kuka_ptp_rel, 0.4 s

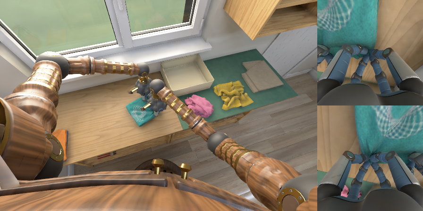R joints 10 24 -63 89 21 -99 53, 541 89 861, 0 0 -100, 100 3 0, 13, tips 0 -17 176, 14 0 172, 1 16 176, -8 -1 176. L joints 40 70 -119 89 68 -62 -29, 644 190 861, 0 0 -100, -2 100 0, 4, tips 0 13 179, 23 0 177, 2 -11 179, -6 0 181. Torso joints 540. Base. Camera 100 12 1765, 46 7 -88, 15 -99 0

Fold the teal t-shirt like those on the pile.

R: PTP_REL {A1 -0.14, A2 0.03, A3 0.03, A4 -0.07, A5 0.00, A6 0.05, A7 0.08}
R: GRIP(0.0)
R: SET_index({index_x 0.6, index_y 0.0, index_z 1.5})
L: PTP_REL {A1 0.13, A2 0.01, A3 -0.08, A4 0.29, A5 -0.16, A6 -0.02, A7 0.21}
L: GRIP(0.0)
L: SET_thumb({thumb_x 0.0, thumb_y -11.9, thumb_z -9.9})
L: SET_index({index_x -15.6, index_y 0.0, index_z -12.2})
L: SET_middle({middle_x -0.2, middle_y 16.0, middle_z -15.5})
L: SET_ring({ring_x 16.3, ring_y -0.2, ring_z -16.5})
